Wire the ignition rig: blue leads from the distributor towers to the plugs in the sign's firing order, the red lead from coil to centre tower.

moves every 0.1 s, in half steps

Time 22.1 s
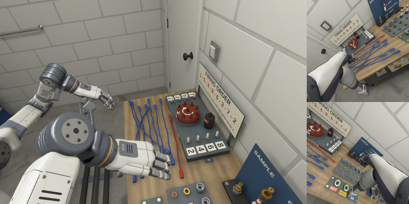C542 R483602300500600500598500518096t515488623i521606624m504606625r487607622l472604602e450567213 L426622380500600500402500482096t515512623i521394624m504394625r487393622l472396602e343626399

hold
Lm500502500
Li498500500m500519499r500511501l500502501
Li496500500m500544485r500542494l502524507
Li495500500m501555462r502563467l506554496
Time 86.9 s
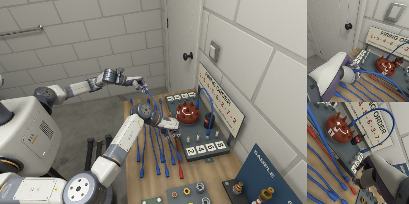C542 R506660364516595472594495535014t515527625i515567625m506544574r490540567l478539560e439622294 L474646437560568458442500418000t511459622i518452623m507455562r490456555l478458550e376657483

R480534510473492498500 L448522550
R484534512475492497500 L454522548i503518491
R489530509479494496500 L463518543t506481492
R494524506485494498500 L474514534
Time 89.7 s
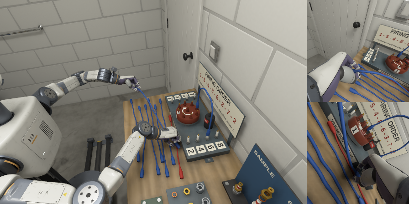C542 R510684372536592482583478551006t515533625i515563626m506544574r490540567l478539560e438636292 L462652450560568458442500418000t511459622i518452624m507455562r490456555l478458550e353649493

Rt500505500i500492500
Rt500502499i500496499
Rt501513495i502486494m500500499r500500498l501500499
Rt503524490i505476489m500500497r500500497l501500497
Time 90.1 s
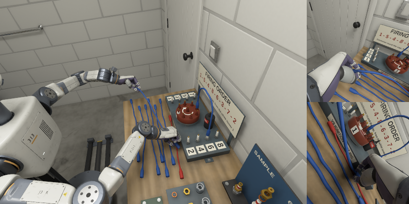C542 R510684372536592482583478551003t515534624i516559626m506544574r490540566l479539559e438636292 L462652450560568458442500418000t511459622i518452624m507455562r490456555l478458550e353649493

Rt504532486i506470485
Rt504531486m500500497r500500497l501500497
Rm500500497r500500497l501500497
Rm500500497
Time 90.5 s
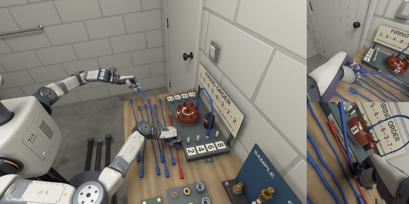C542 R510684372536592482583478551002t515535624i516559626m506544570r490540562l479539555e438636292 L462652450560568458442500418000t511459622i518452624m507455562r490456555l478458550e353649493

Rm500500497r500500497l500500498
Rm500500497l500500498
hold
Rm500500497r500501497l500501498
R498496501 L499504503506504506500
R497494499m500500497 L499510505513506511500
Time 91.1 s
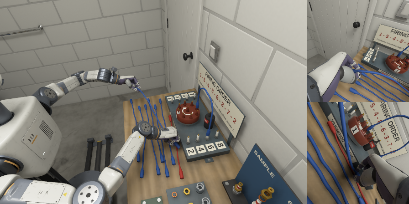C542 R510684372536592482583478551002t515535624i516559626m506544565r490541558l479540552e438636292 L462652450558570458441501419000t511459622i518452624m507455562r490456555l478458550e354648493

R495490499498500501500 L499514510520510514500
R493490497496500500500m500501498r500501499l500501499 L499518510525512515500
R492490498496500500500 L500520512527512518500
R492492498494500501500 L499522510529514520500
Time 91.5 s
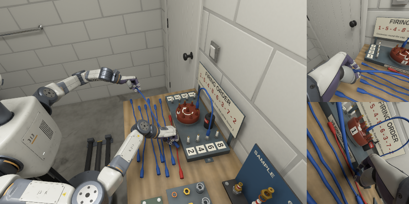C542 R509682372536591480583479552002t515535624i516559626m507545563r490542557l478541551e438635292 L461656453547582467435507424000t511459622i518452624m507455562r490456555l478458550e357648493

R491492496493500500500r499501499l500501500 L501522509529514520500
R488492496491500501500 L501522509529514517500
R488494496491500501500 L500522507527512518500
R488494496489502502500 L500524507529512520500t505488496i501511495
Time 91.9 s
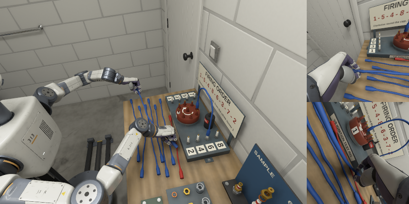C542 R506680370535590475583482553002t515535624i516559626m507545563r489542556l478542551e438633292 L460661455532593481427511433000t511459622i518452624m507455562r490456555l478458550e361648492

R487498498488502500500 L501524506529514520500t506486495i502513494
R487498498488500500500 L502524503527514518500t506482493i503517492
R488498496487500501500 L500524504527512518500t507480492i504518491
R489498493487500501500 L499524503527512518500
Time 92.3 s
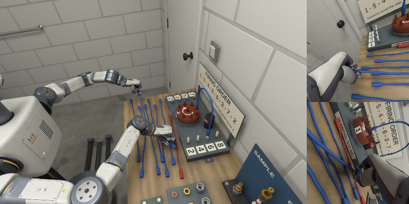C542 R504680370535588467583487554002t515535624i516559626m507545563r489542556l478542551e439632294 L460666457517598497419513443000t511459623i518452624m507455562r490456555l478458550e367650490

R487500494488502500500 L502524503529514517500
R488500496488502500500 L503524501529514517500t506483494i503515493
R489500497487500501500e501488509 L501524502527512518500t506488496i502510495
R489502497487500501500e501484509 L501526502529512520500i502510496
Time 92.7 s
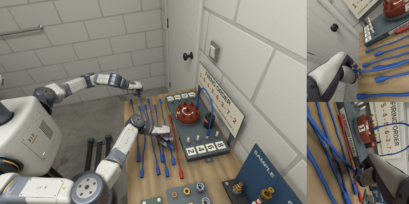C542 R502680368535584459584492554002t515535624i516559626m507545563r489542556l478542551e439630296 L460671458505599516412512453000t511460623i517452624m507455562r490456555l478458550e372651488

R489502497489500502500e501492509 L501524502529514520500
R489502497489502502500e500496507 L502526499527514518500
R491502496491502501500e501496509 L502524499527514518500i501511495
R492504498490500499500 L501528497527514518500
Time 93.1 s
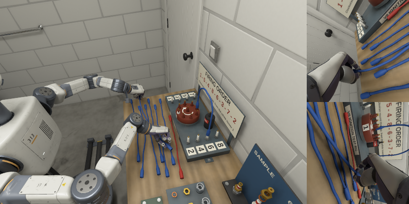C542 R499680367534581453584496554002t515535624i516559626m507545563r489542556l478542551e439629298 L460677459494593535407507464000t512460623i518451624m507455562r490456555l478458550e377652485

R493502500491500501500 L502524499527512518500
R493502500493500500500 L501526497527512518500
R497500499496500500500 L502526499523510514500
R498502501496500500500 L500526500515508510500
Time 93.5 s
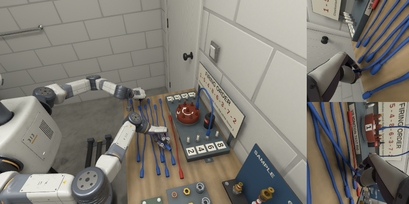C542 R498680367534579449584499554002t515535624i516559626m507545563r489542556l478542551e439628299 L460681459486584553404501473000t512460623i517451624m507455562r490456555l478458550e382653482

R500500500 L500520500
L500514500t504490497i502508497
L500508500t501497499i500503499
R500500500t506530486r500501500 Lt500501500i499499500
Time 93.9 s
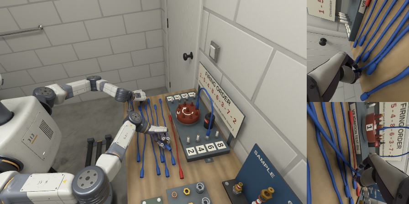C542 R498680367534578447584500554002t515535624i516559626m507545563r489542556l478542551e439628300 L460685459486582555403500475000t511460623i518451624m507455562r490456555l478458550e382654482

Lt500504500i499497500
Lt501505500i499495500
Lt503512501i499484501m500501505r500502504l500502504
Lt503511501i498484501m500501504r500503506l500501503
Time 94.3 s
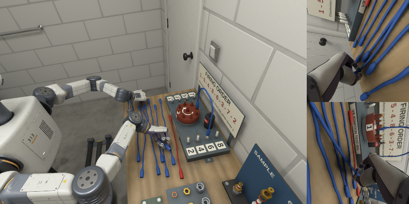C542 R498681367534578447584500554002t516535624i516559626m507545563r490543556l478542551e439628300 L460685459486582555403500475001t512466623i516445625m507456563r490457556l478459551e382654482

Lm500501507r500504505l501502506
Lt502503500i499495500r500501505l501501503
Li500498500r500500504l500500502
Lt501501500m499500502l500500502
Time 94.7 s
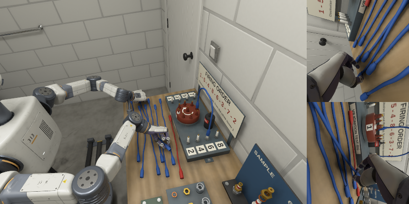C542 R498681367534578447584500554002t516535624i516559626m507545563r490543556l478542551e439628300 L460685459486582555403500475014t515474624i515432625m507457570r490460563l478460556e382654482

Lm499500502r500500502
Lm500500502r500500502
Lm500500502l501500502
Lm500500502
Lm500500502
hold
Rt503530486 Lm500499501
L498502504508498502500
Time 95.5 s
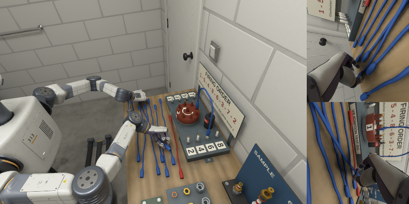C542 R498681367534578447584500554002t516535624i516559626m507545563r490543556l478542551e439628300 L460685459486582555403500475015t515474624i515432625m506457574r490460566l479460559e382654482

L492508510523494507500
L492512510526494508500
L496514505
L499510503
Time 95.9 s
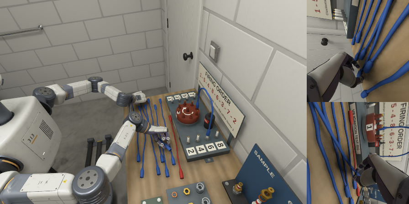C542 R498681367534578447584500554002t516535624i516559626m507545563r490543556l478542551e439628300 L458686461481573565404500472015t515474624i515432625m506456574r490460566l479460559e384655480

L498504501502500499500
hold
hold
Lt500496500i500504500
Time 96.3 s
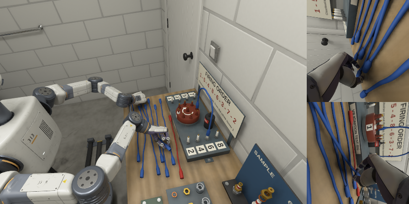C542 R498681367534578447584500554002t516535624i516559626m507545563r490543556l478542551e439628300 L458687461481573566404500472015t515474624i515432625m506456574r490460566l479460559e384655480

hold
Li500504500
Lt500497500i500505500
Lt500497500
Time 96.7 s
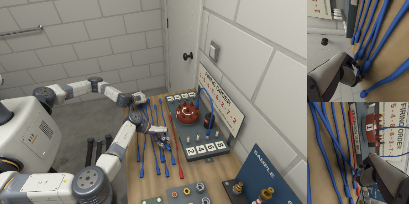C542 R498681367534578447584500554002t516535624i516559626m507545563r490543556l478542551e439628300 L458687461481573566404500472009t515470624i515436625m506456574r490460566l479460559e384655480

Li500505500
Lt500497500i501505500
Lt500497500i500501500
Lt500496499i501506498
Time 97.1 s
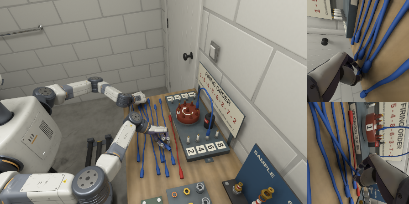C542 R498681367534578447584500554002t516535624i516559626m507545563r490543556l478542551e439628300 L458687461481573566404500472005t515468624i516440626m506456574r490460566l479460559e384655480

Lt502484495i503517493m500500498r500500497l500500498
Lt503474489i505527487m500500497
Lt503471487i505528486m500500497r500500497l501500497
Lm500500497r500500497
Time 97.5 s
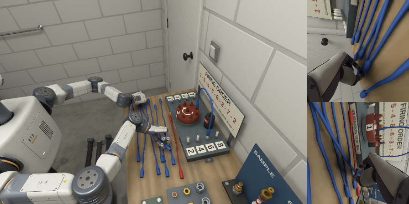C542 R498681367534578447584500554002t516535624i516559626m507545563r490543556l478542551e439628300 L458687461481573566404500472002t515466624i517442625m506456571r490460564l479460557e384655480

Lm500500497r500500497l501500498
Li505528486m500500497r500500497l500500498
Lm500500497r500500497l500500498
hold
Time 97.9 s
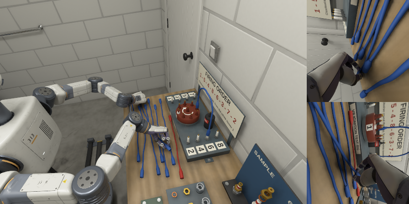C542 R498681367534578447584500554002t516535624i516559626m507545563r490543556l478542551e439628300 L458687461481573566404500472002t515466623i516442625m506456568r490460560l479460554e384655480

L500500500498500501500t504473488m500500497r500499497l500499498
R501494497507504503500 L499492503492498498500
R502486496516506507500 L499482505481496492500e488486514
R503478493522508510500 L498472508472494489500m500500497r500499498l500499498e478480522
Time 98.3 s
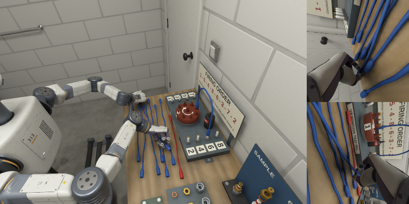C542 R498679367531581451585499552002t516535624i516559626m507545563r490543556l478542551e439628298 L458686462482577561404501471002t515466624i516442625m507456565r490459558l479459552e383654481

R503472493528510511500 L498466508467494487500
R504464495530510515500 L500454507464492487500
R504456495531512516500 L500442504464492487500m500499499r499498499
R501446497530512515500 L503430501467492485500
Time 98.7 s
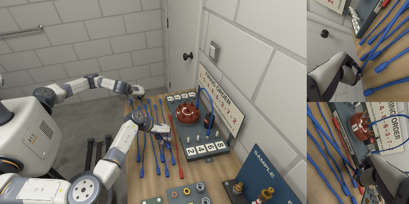C542 R498673366519592466589498545002t516535624i516559626m507545563r490543556l478542551e439627293 L458677462487591539406502465002t516466624i516442625m507455563r490458556l478458551e378650485

R500440500528510516500e499480479 L506424499470492481500
R504438502528510516500e500480488 L518424491472490477500
R508440502527512514500e497484488 L531432486475488473500
R513452502528512511500e497490488 L550446475475490471500
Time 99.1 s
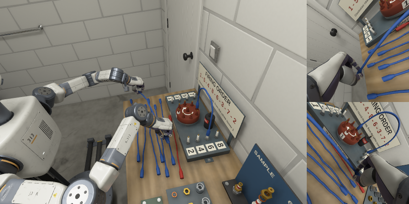C542 R498661367507599485593499538002t516535624i516559626m507545563r490543556l478542551e438624290 L462662460501598520410509458002t516466624i516442625m507455562r490457556l478458551e377647486

R517460501530512510500 L565456468475492471500
R523466503532512511500 L578464462474494472500
R527470502531512509500 L586468460475494473500
R534476498533514508500 L592472459475496473500
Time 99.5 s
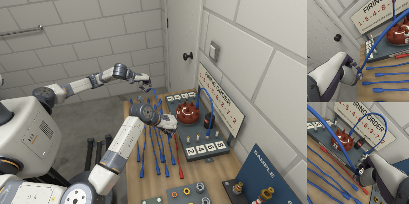C542 R502653369499600506595499530002t516535624i516559626m507545563r490543556l478542551e438624288 L478654452520598502415518451002t516466624i516442625m507455562r490457556l478458551e386650481

R539480495532516506500 L596474458474496476500
R545482489530516507500 L597476463473496479500e554508454
R549484489531516505500 L597474463473494479500e553502452
R553486487531516505500t503530486i506470485 L598476464471494480500e555498448
